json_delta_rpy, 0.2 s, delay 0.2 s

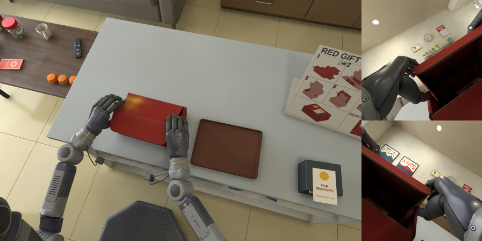R 509 -100 131, 82 27 -50, 47 17 87, 34, tips 14 26 125, 21 79 126, 4 71 126, -12 69 122, -28 71 109. L 522 110 132, 80 -33 -50, -46 19 -86, 55, tips 16 -12 124, 21 -82 126, 4 -82 125, -12 -82 121, -28 -85 109. Base. Camera 202 -251 952, 37 14 -92, 26 -96 -4

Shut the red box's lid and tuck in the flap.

{"right": {"grip": 0.34}, "left": {"position": {"x": 2.2, "y": 18.1, "z": 15.1}, "rotation": {"roll": 2.4, "pitch": 5.3, "yaw": -3.2}, "grip": 1.00, "thumb": {"thumb_x": -0.1, "thumb_y": 9.6, "thumb_z": -4.0}, "index": {"index_x": 0.0, "index_y": -1.1, "index_z": -0.8}, "middle": {"middle_x": 0.0, "middle_y": -1.8, "middle_z": 0.2}}}
